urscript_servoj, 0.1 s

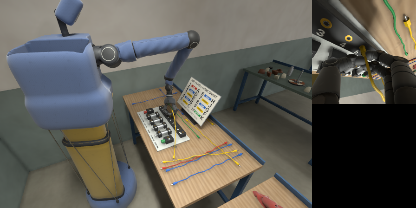R joints -30 102 -29 117 -58 -1 -127, 155 -669 921, -50 2 -86, -43 -87 23, 0, tips 0 -5 155, 15 12 159, -15 2 156. Torso joints 924. Base. Camera -976 -467 1847, 82 -5 -57, -8 -100 -2
servoj([-0.5294, 1.7819, -0.5065, 2.0457, -1.0192, -0.0217, -2.2158])
rq_move(255)
set_thumb([0.000, -0.005, 0.155])
set_index([0.015, 0.012, 0.159])
set_middle([-0.015, 0.002, 0.156])
set_torso([0.924])
set_base([0.000, 0.000, 0.0000])

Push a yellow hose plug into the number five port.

servoj([-0.5373, 1.7649, -0.4886, 2.0349, -1.0350, -0.0176, -2.2297])
set_thumb([0.000, 0.010, 0.144])
set_index([0.015, -0.009, 0.149])
set_middle([-0.015, -0.009, 0.149])
set_base([0.000, 0.000, 0.0004])
